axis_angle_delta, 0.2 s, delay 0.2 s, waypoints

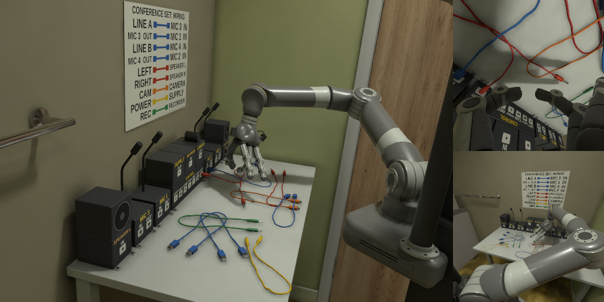R 595 214 89, -2 26 -97, -100 7 4, 23, tips 0 -24 158, 30 125 157, 0 22 161, -30 124 157. Camera -396 1059 574, 74 -60 -30, -61 -79 7

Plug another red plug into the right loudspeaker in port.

position: -6.7 1.5 -0.6; rotation: -0.19 -0.07 0.98 22.8; gripper: 2.3; thumb: 0.0 0.0 0.0; index: 0.0 -0.1 0.0; middle: 0.0 0.0 0.0; ring: 0.0 0.0 0.0
